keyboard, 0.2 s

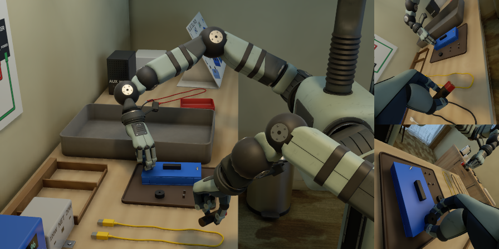R -106 581 1049, 1 100 0, 45 0 -89, 18, tips 12 24 104, 20 55 105, 5 54 105, -8 34 51. L 56 519 723, 0 100 0, 67 0 -74, 5, tips 12 -27 104, 13 -52 105, 5 -38 53, -8 -37 47. Base. Camera 630, 0 40 92, 100 -1 0

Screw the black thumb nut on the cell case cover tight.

R> d1 e22 x15 thumb 0 1 0 middle -1 -1 0 ring 0 0 -1 L> x5 thumb 2 0 -1
